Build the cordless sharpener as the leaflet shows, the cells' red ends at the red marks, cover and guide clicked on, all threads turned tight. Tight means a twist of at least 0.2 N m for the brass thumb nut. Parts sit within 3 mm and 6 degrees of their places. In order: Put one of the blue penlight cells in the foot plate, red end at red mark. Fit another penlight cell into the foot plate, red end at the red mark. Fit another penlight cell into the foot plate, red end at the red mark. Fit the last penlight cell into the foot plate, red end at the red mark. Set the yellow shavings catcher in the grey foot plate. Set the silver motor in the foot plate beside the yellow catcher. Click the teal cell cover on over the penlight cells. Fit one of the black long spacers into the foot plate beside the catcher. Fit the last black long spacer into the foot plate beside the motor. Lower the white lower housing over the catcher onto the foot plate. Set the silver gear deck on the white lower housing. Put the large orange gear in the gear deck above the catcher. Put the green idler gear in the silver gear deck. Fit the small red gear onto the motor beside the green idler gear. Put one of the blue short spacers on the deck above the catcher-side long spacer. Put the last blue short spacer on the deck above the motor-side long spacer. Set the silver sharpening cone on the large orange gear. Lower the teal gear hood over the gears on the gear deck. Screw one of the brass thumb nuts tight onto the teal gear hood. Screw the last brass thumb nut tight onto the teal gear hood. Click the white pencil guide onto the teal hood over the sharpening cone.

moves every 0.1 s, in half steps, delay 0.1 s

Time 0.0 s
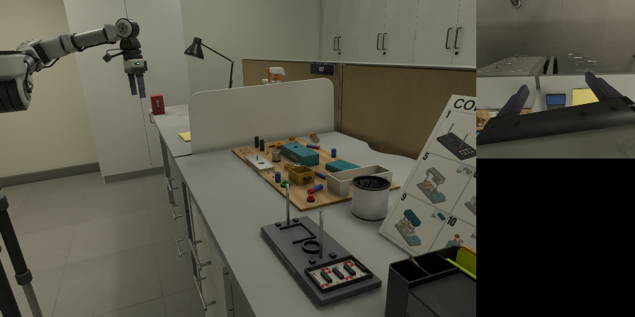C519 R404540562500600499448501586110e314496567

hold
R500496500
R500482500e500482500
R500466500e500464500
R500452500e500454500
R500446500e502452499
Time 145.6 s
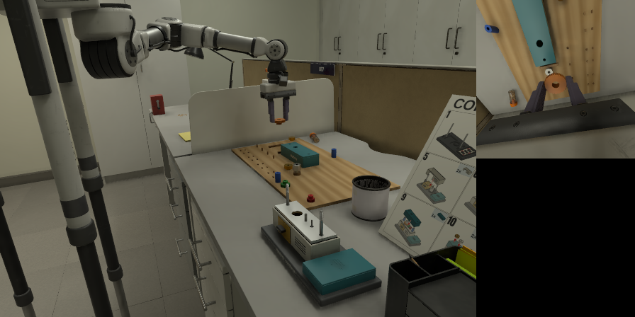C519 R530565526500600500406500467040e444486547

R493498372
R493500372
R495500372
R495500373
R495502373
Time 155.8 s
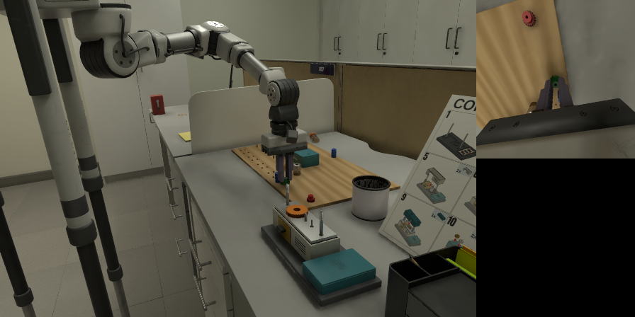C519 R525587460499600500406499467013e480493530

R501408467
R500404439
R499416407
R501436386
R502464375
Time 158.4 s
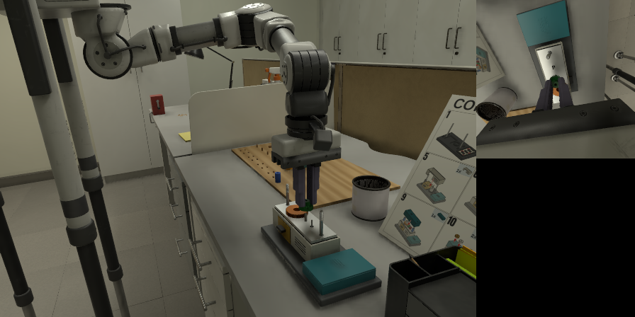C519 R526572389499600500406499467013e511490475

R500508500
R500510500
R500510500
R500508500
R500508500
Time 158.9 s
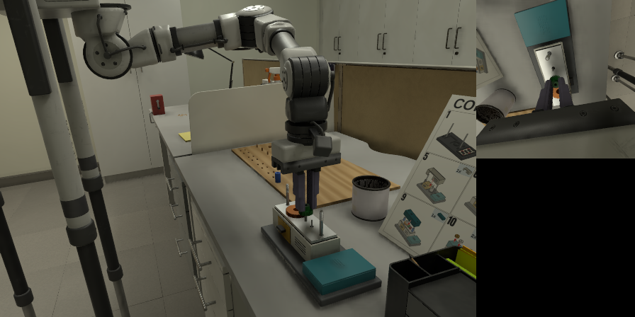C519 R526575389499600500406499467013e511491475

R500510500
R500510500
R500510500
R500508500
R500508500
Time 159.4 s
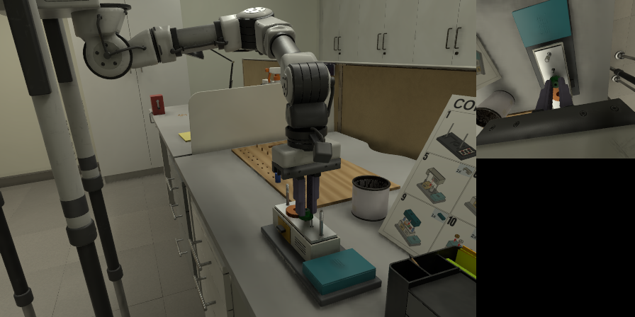C519 R526577389499600500406499467013e511493475

R500508500
R500508500
hold
hold
R500502500500500500507
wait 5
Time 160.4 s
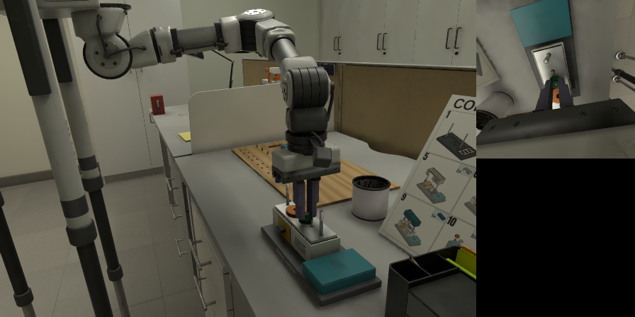C519 R526579389499600500406499467013e512493474

hold
hold
R500496500
R500486500
R502476499
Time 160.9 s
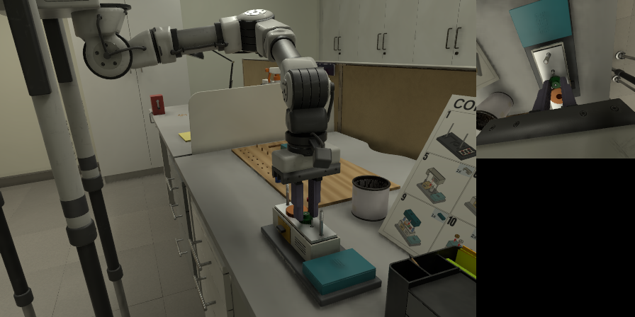C519 R526578389499600500406499467020e512493475

R501472502
R501476506
R506486528
R514494553500500500506
R522500586
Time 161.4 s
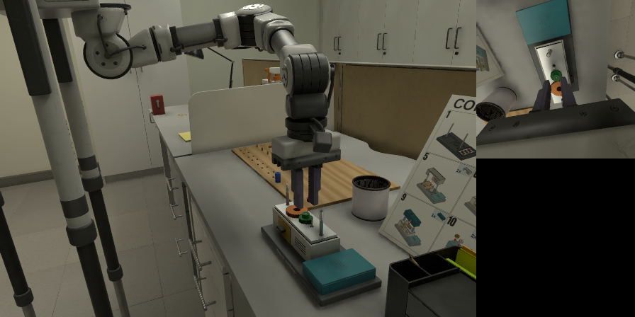C519 R527573393499600500406499467020e510490480

R529504612
R531516626
R531532628
R529552616
R525562598
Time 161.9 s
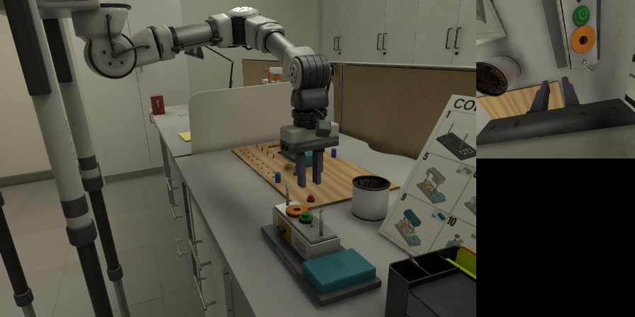C519 R534578423499600500406499467026e501491504

R516552567
R509530535
R503512512
hold
hold
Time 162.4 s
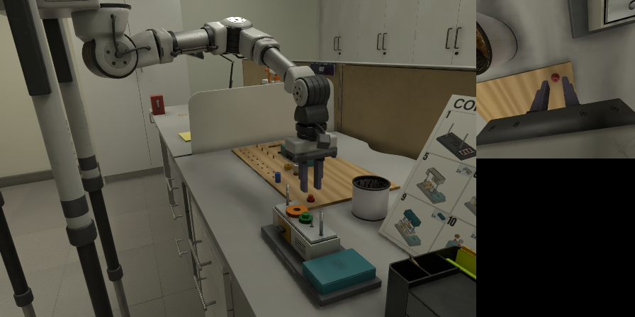C519 R537587435499600500406499467026e498495510

R500500500
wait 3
R500510500
R500520500
R500524500
R500522500
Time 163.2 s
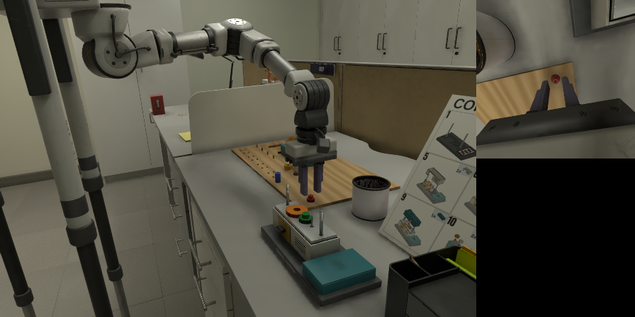C519 R537590436499600500406499467026e498496509

R500514500
hold
hold
R500500500499500498483
hold
R500500500
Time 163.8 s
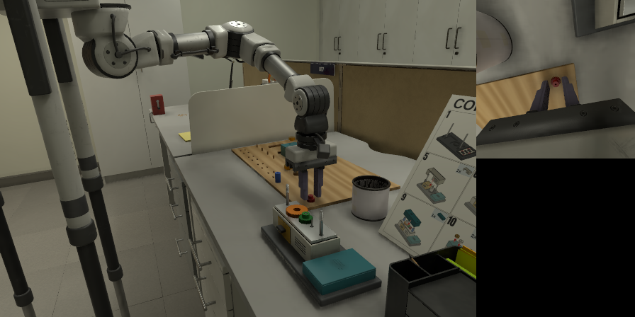C519 R537592436500600500406500467026e498497509

hold
hold
hold
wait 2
R500492500
R500478500
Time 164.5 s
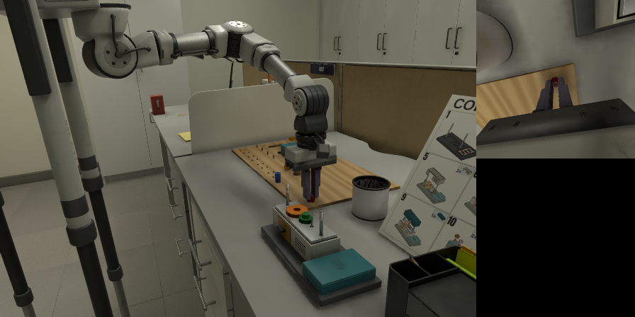C519 R537592436500600500406500467011e498497509

R498450496
R497426488
R494418466
R488428438
R483456405501498502500
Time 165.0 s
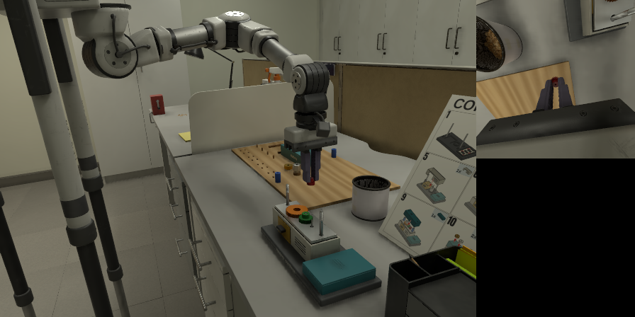C519 R536574428500600500406500467011e499488507

R478480383
R475496371
R475500371
R478500379
R479500391
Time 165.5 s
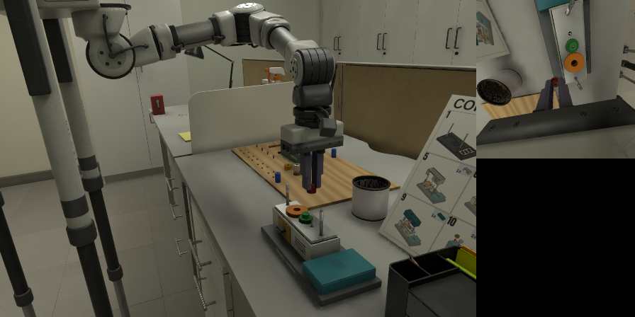C519 R530572399499600500406499466011e510489481

R486500421
R490500452
R496502480
R499506494
R502506499
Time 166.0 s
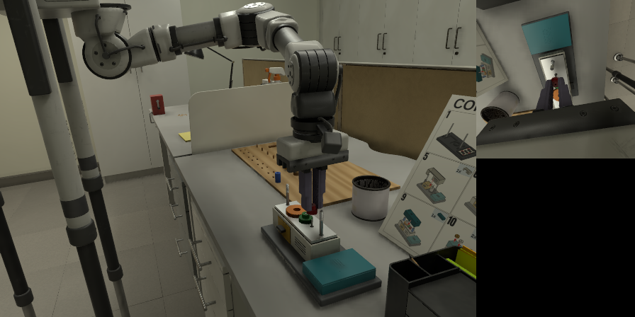C519 R528572384499600500406500466011e512490470

hold
hold
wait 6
R498502501
R498506501500502500500
R500508500
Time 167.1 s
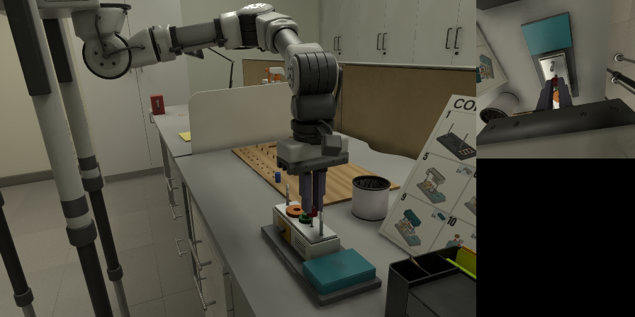C519 R527573384499600500406500466011e512491470

R500508500
R500508500
R500508500
R500508500
R501508502
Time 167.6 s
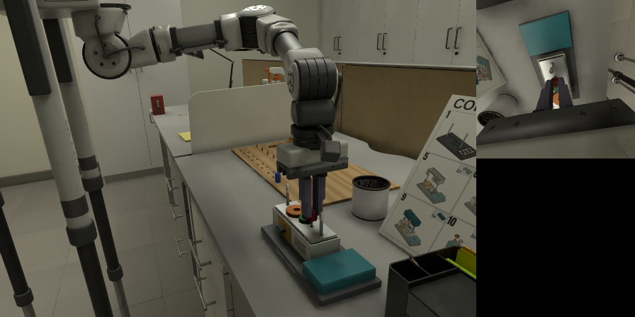C519 R527575384499600500406499467011e512492470

R501508502
R500508500
R500508500
R500508500
R500508500
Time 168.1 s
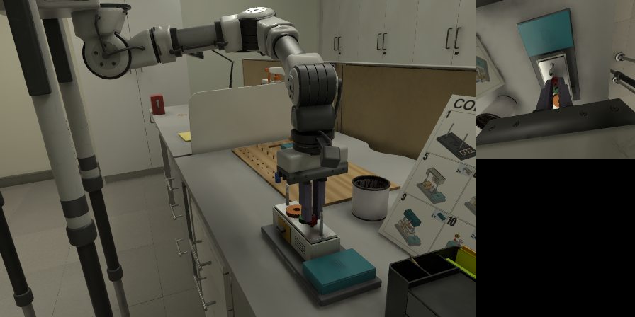C519 R528578384499600500406500467011e512493470

R500508500
R500506500
R500504500
hold
hold
R500502500500500500507
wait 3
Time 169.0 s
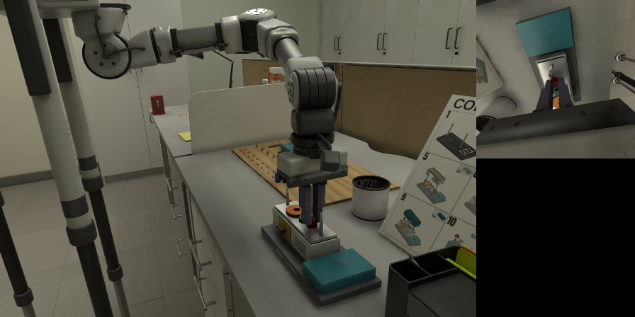C519 R528579384500600500406500467011e512494470

hold
hold
R500494500
R500484500
R500478500
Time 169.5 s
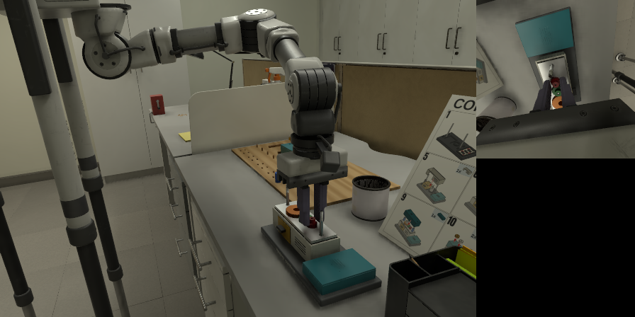C519 R528578384500600500406500467018e512493470

R500478500
R505486511
R510494528
R519500553500500500512
R529500581
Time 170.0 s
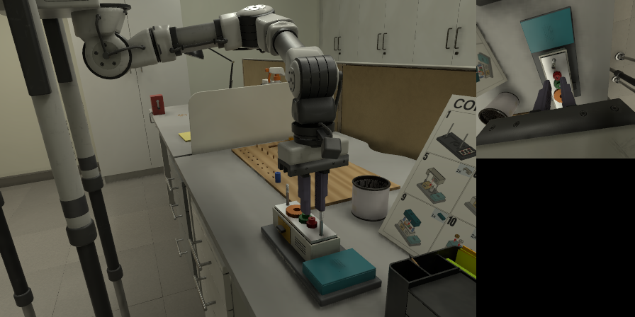C519 R530574390500600500406500467018e511491475

R536500604
R539500616
R541500620
R541500620
R541500620
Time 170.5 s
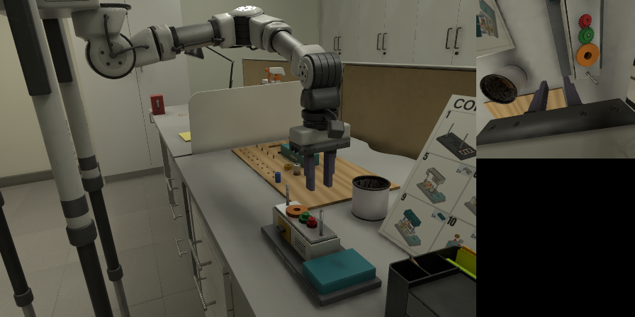C519 R540574420500600500406499467030e503489499

R541500620
R541500620
R541500620
R541500620
R541500620
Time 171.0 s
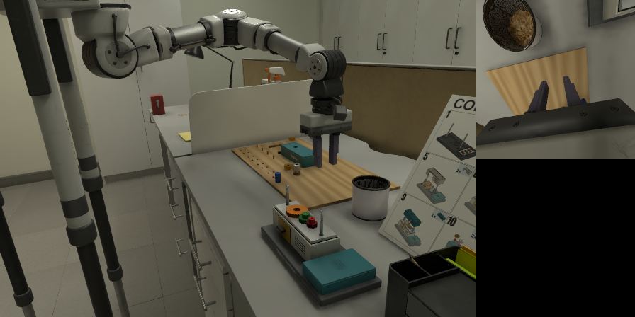C519 R550574449500600499406499467030e492489516

R543500619
R542502617
R540502618
R541500620
R541502620
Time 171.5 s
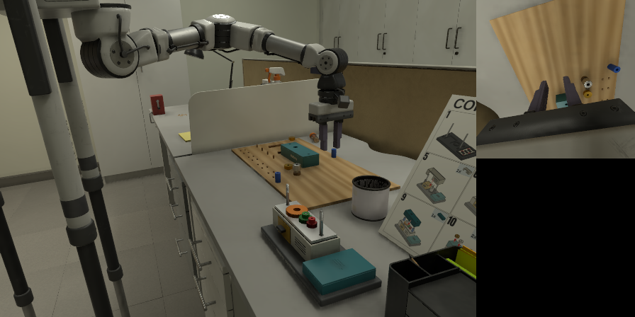C519 R561574480499600499406499467030e485492525

R541508620
R537524610
R532542595
R524546570
R515534539
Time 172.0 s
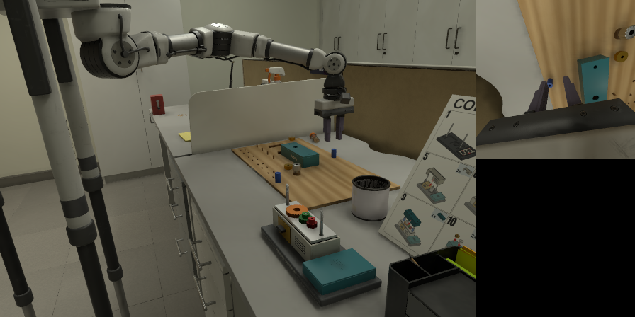C519 R570581509499600499406499467030e485500526

R507518517
hold
hold
R500500500
hold
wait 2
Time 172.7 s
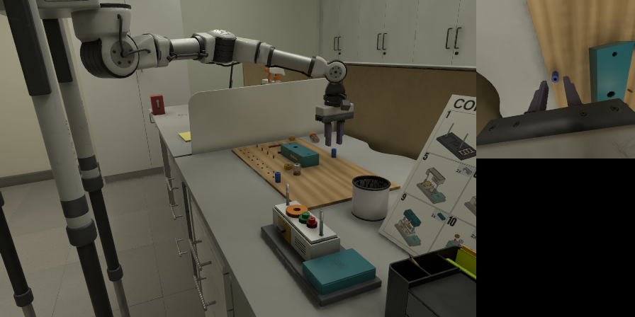C519 R572584513500600500406500467030e485501525

hold
R502506499
R502514499
R502528499
R500534500
R500530500
R500518500
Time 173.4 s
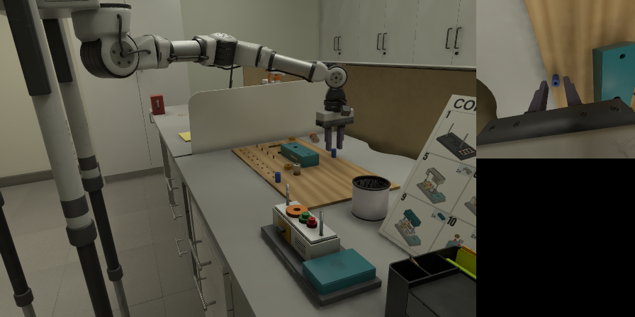C519 R572590513500600500406500467030e486505524

R502508499
hold
hold
R500500500501500502482
hold
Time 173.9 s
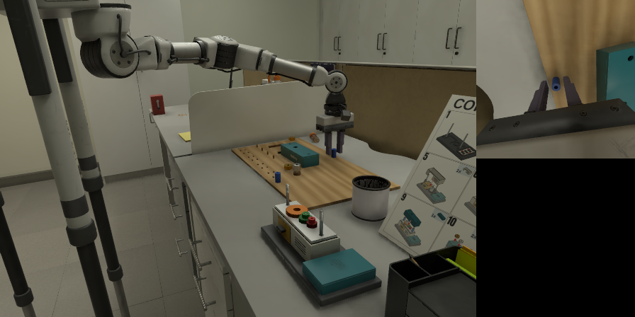C519 R572592513500600500406500467030e487506524

R500500500500500500500
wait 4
R500500500500500500497
hold
hold
R500490500
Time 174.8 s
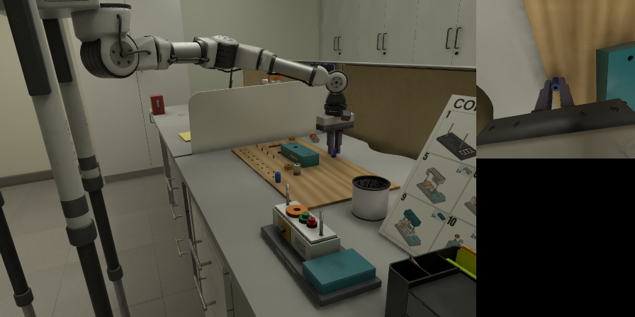C519 R572592513499600500406499467015e487506524

R499476498
R499446498
R498422494
R488404477
R476402454
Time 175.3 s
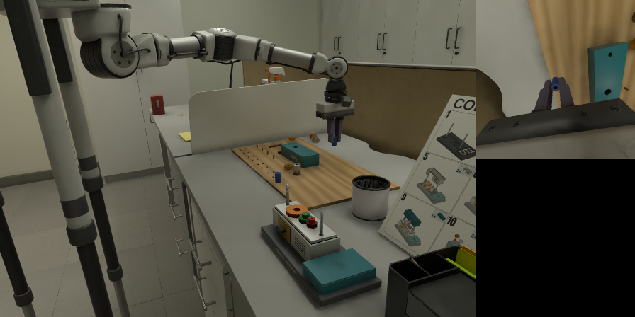C519 R571576510500600500406500467015e484497526

R462418423
R449440398
R443468383
R441488379
R441500379
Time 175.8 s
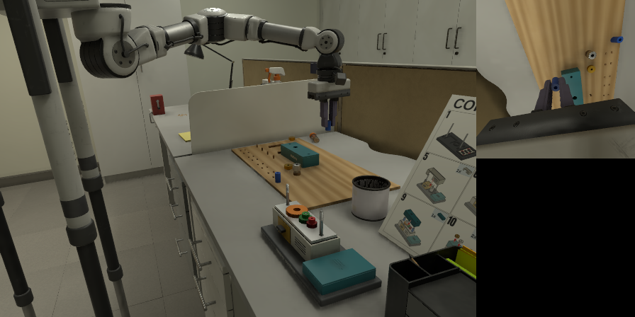C519 R558562484500600500406500467015e481484527

R441502379
R440502378
R441502379
R441500379
R441500379
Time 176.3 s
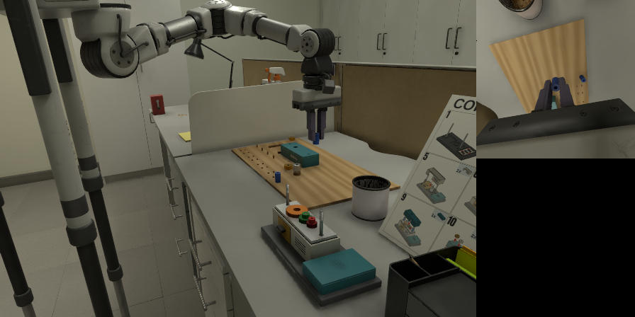C519 R542562452499600500406499467015e487480520

R441500379
R441500379
R441500379
R443500383
R448500394
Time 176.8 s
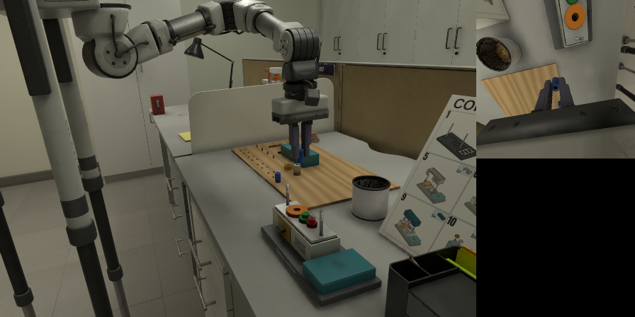C519 R527562420499600501406499467015e499478503

R456500408
R469506439
R484512468
hold
hold
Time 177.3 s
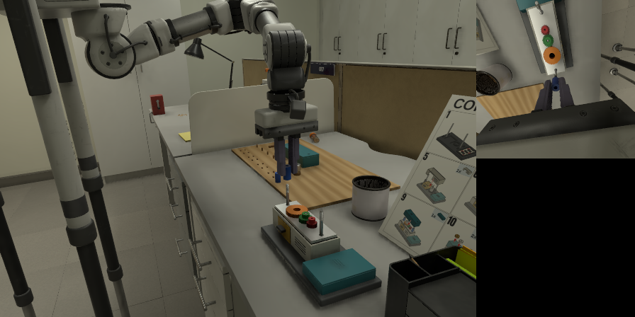C519 R520564406499600501406499467015e505479491

R500500500
hold
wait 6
R503504501
R503508501
R500510500
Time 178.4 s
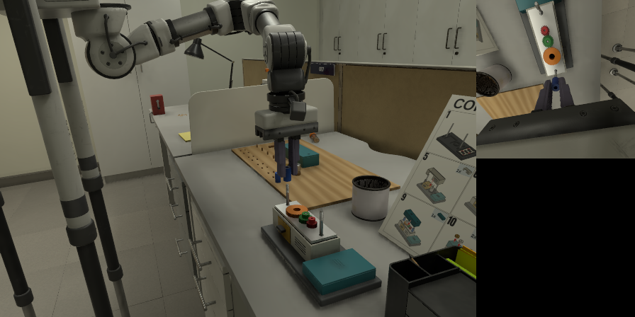C519 R520565406499600500406499467015e505480492

R500510500
R500510500
R500510500
R500508500
R500508500
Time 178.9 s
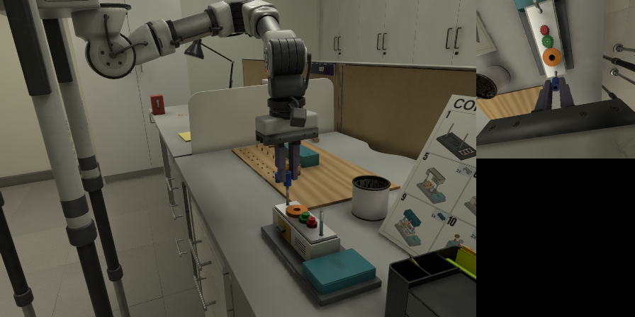C519 R520567406499600500406499467015e505481491

R500508500
R500510500
R500510500
R500508500
R500508500
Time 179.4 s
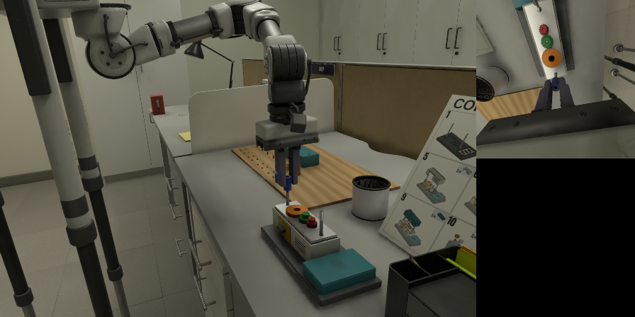C519 R520570406499600500406499467015e505482491

R500508500
R500508500
R500508500
R500510500
R500510500
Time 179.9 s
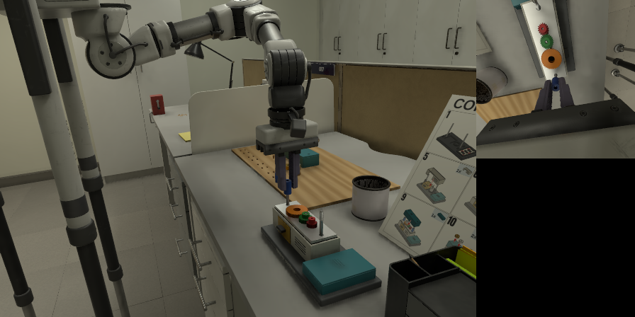C519 R520572406499600500406499467015e506484491

R500508500
R500508500
R500510500
R500510500
R500508500
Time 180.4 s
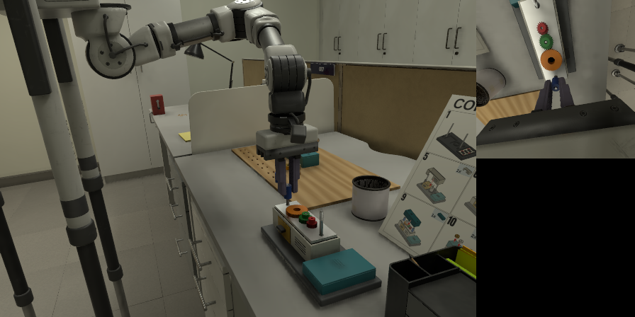C519 R520575406499600500406499467015e506485490

R500508500
R500508500
R500510500
R500508500
R500508500
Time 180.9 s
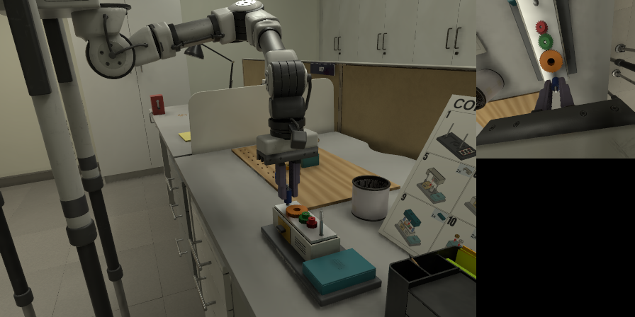C519 R520577406499600500406499467015e507486490

R500508500
R500508500
hold
hold
R500500500
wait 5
R500500500500500500508
hold
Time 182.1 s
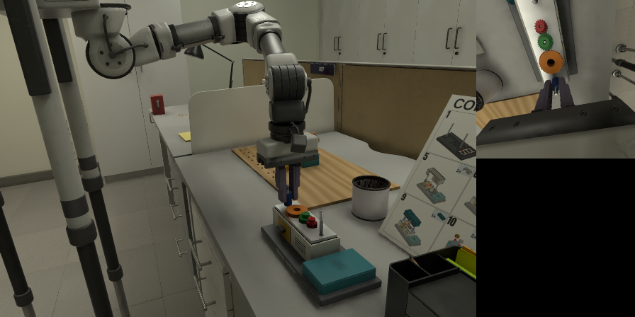C519 R520578406499600500406499467015e507487490

hold
hold
R500496500
R500490500
R500472500
